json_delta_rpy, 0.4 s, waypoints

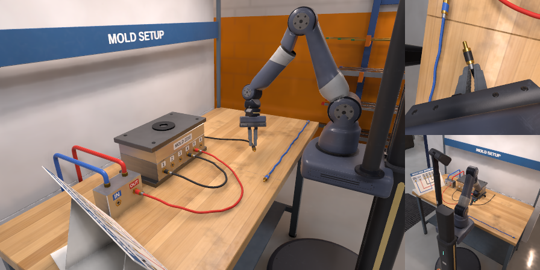R 388 96 81, -18 28 -94, 87 49 -1, 9. Base. Camera -2 1139 588, 49 -78 -39, -85 -52 -3

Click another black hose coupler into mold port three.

{"arm": {"position": {"x": -7.2, "y": 10.8, "z": 11.0}, "rotation": {"roll": -1.0, "pitch": -0.3, "yaw": -17.8}, "grip": 0.00}, "base": {"forward": 0.1, "left": 0.0, "turn_left": 0.0}}
